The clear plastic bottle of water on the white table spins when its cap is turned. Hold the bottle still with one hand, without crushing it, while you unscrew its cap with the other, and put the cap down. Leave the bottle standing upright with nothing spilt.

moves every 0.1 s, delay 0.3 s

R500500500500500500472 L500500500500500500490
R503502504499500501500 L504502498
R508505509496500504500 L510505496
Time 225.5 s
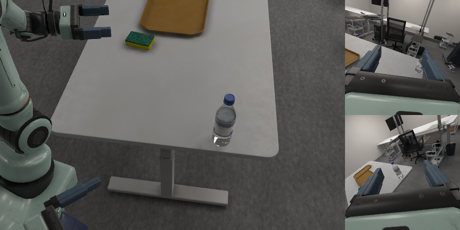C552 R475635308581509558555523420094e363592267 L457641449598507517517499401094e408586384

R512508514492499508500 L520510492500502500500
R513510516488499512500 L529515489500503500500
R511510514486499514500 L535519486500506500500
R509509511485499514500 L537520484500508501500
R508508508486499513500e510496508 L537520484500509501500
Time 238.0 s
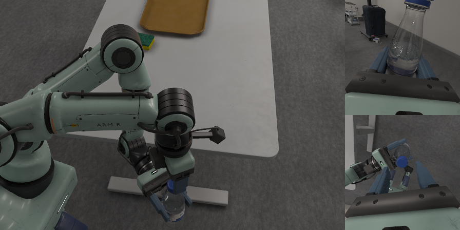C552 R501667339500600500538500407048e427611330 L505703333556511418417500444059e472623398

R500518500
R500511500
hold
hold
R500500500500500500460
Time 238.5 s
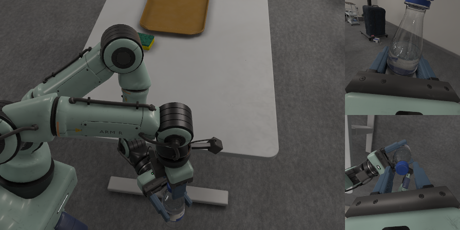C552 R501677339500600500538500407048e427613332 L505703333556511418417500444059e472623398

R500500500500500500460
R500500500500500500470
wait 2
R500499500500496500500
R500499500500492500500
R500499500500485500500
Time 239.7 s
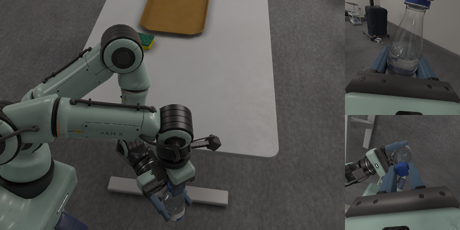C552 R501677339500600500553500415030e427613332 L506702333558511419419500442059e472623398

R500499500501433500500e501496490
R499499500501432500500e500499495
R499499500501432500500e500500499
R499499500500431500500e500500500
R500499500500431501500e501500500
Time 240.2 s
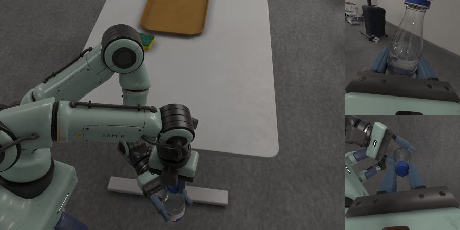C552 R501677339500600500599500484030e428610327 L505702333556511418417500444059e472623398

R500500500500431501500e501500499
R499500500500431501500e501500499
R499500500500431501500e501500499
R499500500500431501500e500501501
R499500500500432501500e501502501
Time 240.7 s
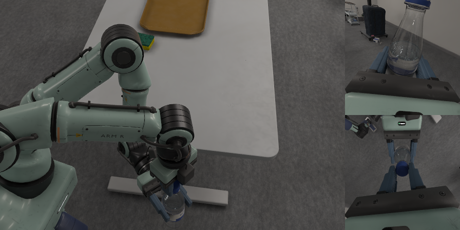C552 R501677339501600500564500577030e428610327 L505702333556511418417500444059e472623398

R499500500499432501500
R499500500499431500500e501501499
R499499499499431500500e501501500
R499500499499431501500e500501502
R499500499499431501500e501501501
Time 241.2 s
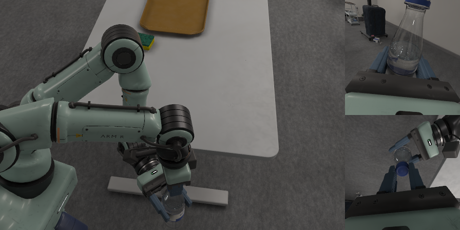C552 R501677339501600500467500594030e428609327 L505703333556510418417500444059e472623398

R499500499499431500500e501501501
R499501499499431500500e500501500
R499501499499432500500e501501500
R499500499499432500500e501501502
R500500499499432500500e501501503
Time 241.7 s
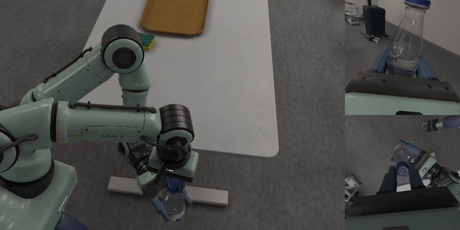C552 R501677339500600501402500519030e428609326 L505703333556511418417500444059e472623398

R500501499499436500500
R500501500499443500500e501499497
R500500500500455500500
R500498499500466500500
R500496500500476500500
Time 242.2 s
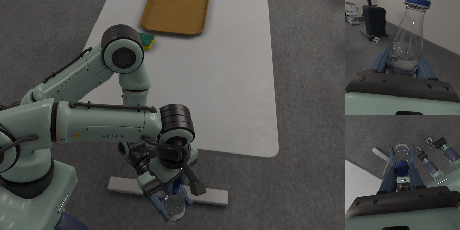C552 R501677339500600500431500427030e428609326 L505703333556511418417501444059e472623398

R500493500500482500500
R500491500500489500500
R500490500
R500492500
hold
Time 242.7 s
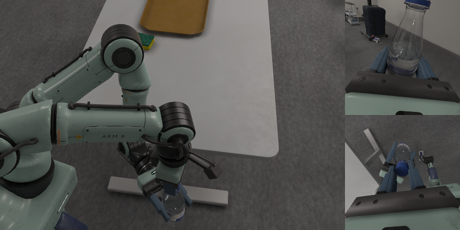C552 R501675339500600500470500404030e428609324 L505702333556511418417500444059e472623398

hold
hold
R500491502502502498500 L506498508
R501482503504503496500 L512496518500499500500
R503475507507506492500 L522493533500496500500
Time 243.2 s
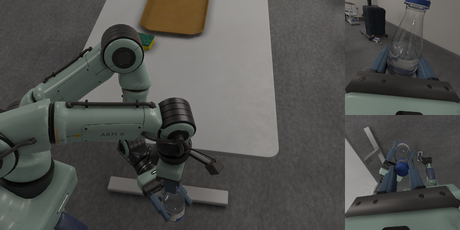C552 R501673339500600500473500404030e428608323 L505703333556511418417500444059e472623398

R504476509509509489500 L528490543500494500500
R506479512511511486500 L534487551500490500500
R506482513512512485500 L535485554500488500500
R506486513512512485500 L535485556500485500500
R506488513513512485500 L535486557500485500500
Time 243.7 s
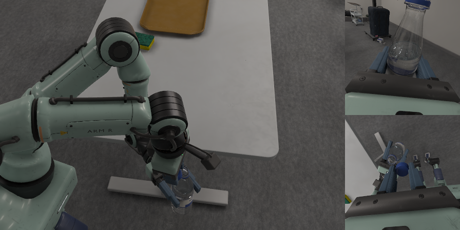C552 R502665341510599508466511407030e424604321 L513700344560511420420500440059e469621401

R506490513513511485500 L535490559500485500500
R506490513513511485500 L534494559500485500500
R506491514513511485500 L532497561500485500500
R506492514513511485500 L531498561500485499500
R506493514514511485500 L530499562500486499500
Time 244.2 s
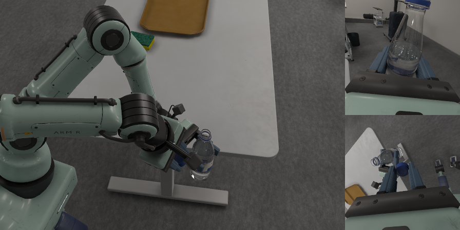C552 R505659347535591522456537418030e413596318 L529695369575511435434500425059e463617406

R505493514515511486500 L528500561500487500500
R505493514516510487500 L526505558500489500500
R504494514515509487500 L522511551500492500500
R504495513514508488500 L515520535
R503495511513507489500 L507525518
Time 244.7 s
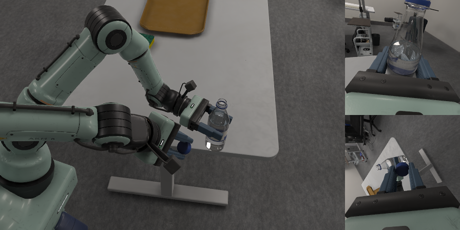C552 R508656353558575532454563437030e405592315 L542695396587511452451500413059e463620411

R503496508511506492500 L502524506
R502497504508504494500 L500518501
L500510500
R500499501
hold
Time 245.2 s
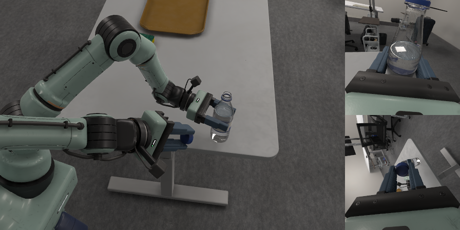C552 R509654358573557538460580456030e404590308 L548704407589510456456500410059e467629415

hold
L500502499500500500535
hold
hold
hold
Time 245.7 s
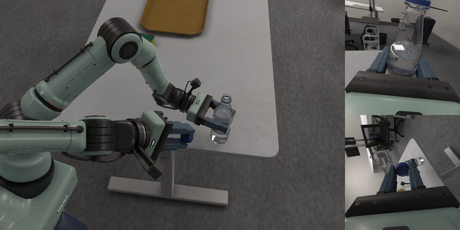C552 R509654359574555539461582458030e405590306 L548705407589510456456500410065e468631416

R500500502501501499500 L495499502
R501499503503501498500 L487497507
R501499505507503495500e508501487 L474493513500501501500e491489503
R502497507511504493500e509502487 L463488518500502501500
R502496511515504490500e508503495 L456481517499505503500
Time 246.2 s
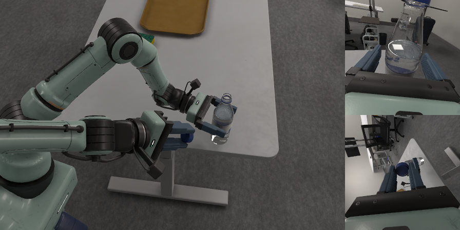C552 R509654359575554539461582459030e405590306 L547705407589510456456500410094e468632416

R502495514518504489500e507503504 L456472516497510505500
R501495516520503489500e508504511 L461465511496515507500
R501496516521501490500e509505515 L467461506495518508500
R501497516521499490500e510507518 L472459501495519509500
R500497516521498491500e511510521 L475457500494519509500
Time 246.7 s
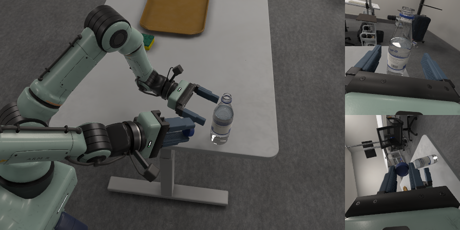C552 R510652363583537543471593477030e408591303 L531698414586513450450497414094e462624418

R500497517521496491500e513511522 L476456499494520509500
R499497516521494492500e514513522 L475456499495519509500
R499498516520492493500e516514523 L475456499495519509496
R498498516520490494500e515516525 L474456500495519509500
R497498516519488494500e515518527 L473457502494519509496
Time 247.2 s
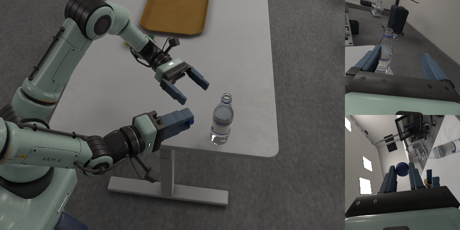C552 R510651370585509552484598508030e412594311 L518679415566518427429482432094e453614417

R496499516518487494500e514521529 L472458503495519509500
R496500515516487495500e513521528 L474460503495517508496
R496500513513487497500e511520524 L477465502496514506500
R497499511511489498500e510518520 L480470500497510504496e488494503
R498500510510489498500e509518519 L483475498498507503500e482492505
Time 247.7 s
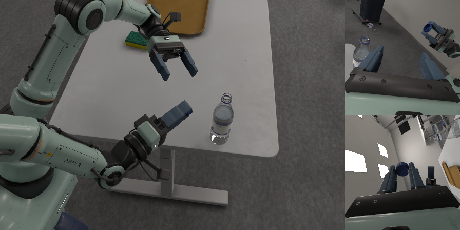C552 R509650377575485565490594534030e419601322 L507661416540519410417467456082e448609416

R496500512511487498500e511522522 L487479492498505502496e482489502
R495501513512484497500e512527525 L492486488
R494501514512481498500e513531525 L497493489499502500496
R495501514512480498500e516530517
R494501515511479499500 L500499499500500500496
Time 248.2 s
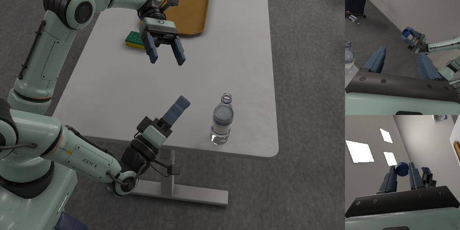C552 R508650383561470574485587547030e423610332 L499648415526518405414460469074e443607417

R493501515510479499500
R493502514510479499500 L501500500500500500496
R493502514509479499500
R493502515509479499500 L500501500
R492502517509480499500
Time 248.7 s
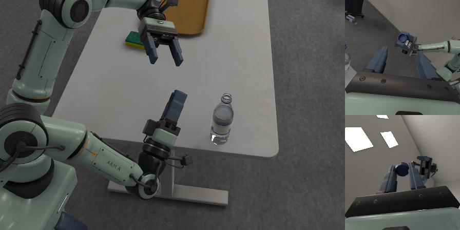C552 R505651389536456582471579555030e431622338 L498647413526518405414460469062e441605415

R491502519509480499500
R492502521508482499500
R493500523506486499500
R495498521504491500500
R496497514502496500500
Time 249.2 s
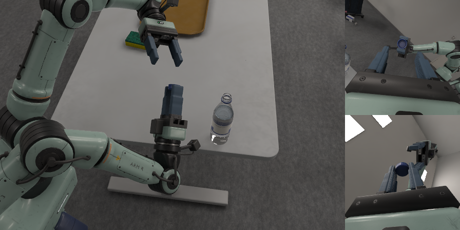C552 R502652396509444582455571554030e440635338 L498647413525517405413460470062e442605415

hold
hold
hold
L502501494500500500486
L504502488
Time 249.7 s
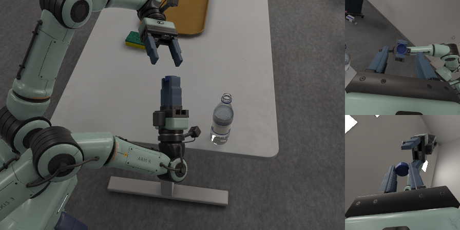C552 R500651403499440580450569552030e442642340 L498647413525517405413460470062e442605415

L507504479
L507505476
L507505477
L506503482
L504502489
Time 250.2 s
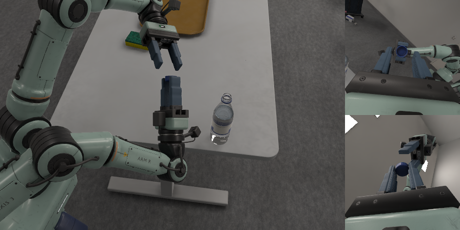C552 R500651403500440580450569552030e442642340 L500648408525517405413460470048e441604414

hold
hold
L500500500500500500478
hold
hold
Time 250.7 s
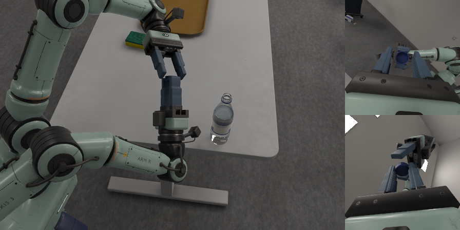C552 R500651403500440580450569552030e442642340 L502649402525517405413460470048e441602412

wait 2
L500500501500500500495
R500500500500500500532
hold
L500500500
hold
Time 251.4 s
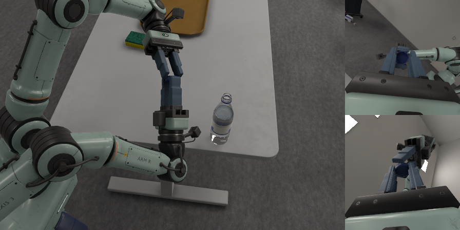C552 R500651403500440580450569552033e442642340 L502649402525517405413460470030e441602412

R500501499 L500499501
R500505495 L500494509
R500510488 L499490520501499500500
R501515480 L498498532504496502500
R501519475e509505491 L498512537507492504500
R500518476 L498527530511489506500
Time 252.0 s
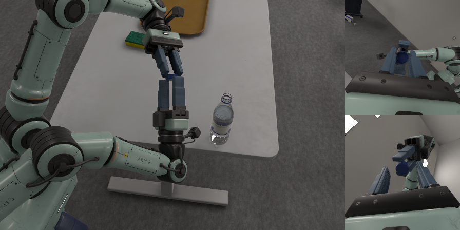C552 R500652402500440580450569552062e442642340 L502648404525517405413460470030e441603412

R500515481 L499536519513486507500
R500508489 L500540510515485508500
R500504494 L500541507516484508500
L501540507517484508500
L501540507516484508500
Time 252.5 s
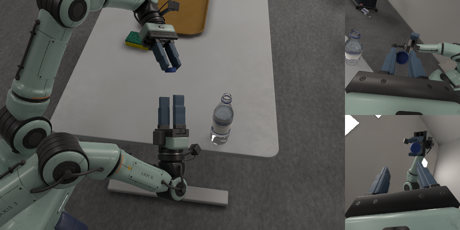C552 R500659393500440580450569552062e445644337 L501656416536532412422460453030e441604414

L501540508516485508500
L500540508516485508500
L500540508516484508500
L500539508516484508500
L500539508516484509500
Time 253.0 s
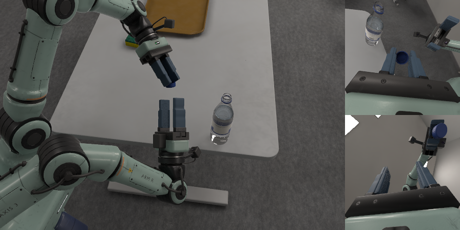C552 R500659392500440580450569552062e445644336 L501674419550556433441466427030e436599409

L500538509516484509500
L499538509516484508500
L499539509516484508500
L499542508516484508500
L500546508515485508500
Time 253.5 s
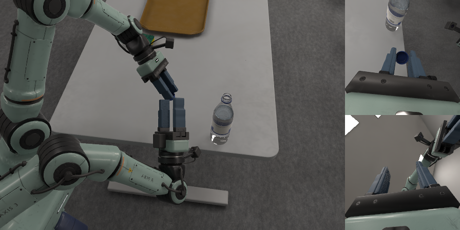C552 R500659392500440580450569552062e445644336 L501692423554575462464480409030e433596406

L500552506512488506500
L499557505508492504500
L498554503505496502500
L498546503502498501500
L499532502
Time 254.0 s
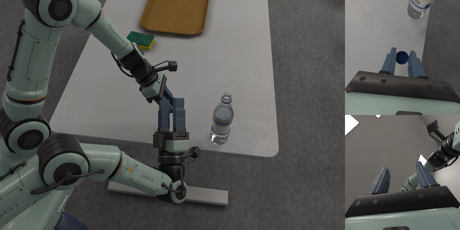C552 R500659392500440580450569552062e445644336 L502711426551586491486497401030e437598406

L500522501
L501512501
L500505500501500500500
hold
hold
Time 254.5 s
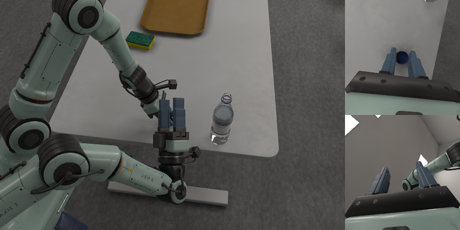C552 R500659392500440580450569552062e445644336 L501728426550587494488500401030e448608414

hold
L500501500500500500526
hold
hold
hold
L500499500
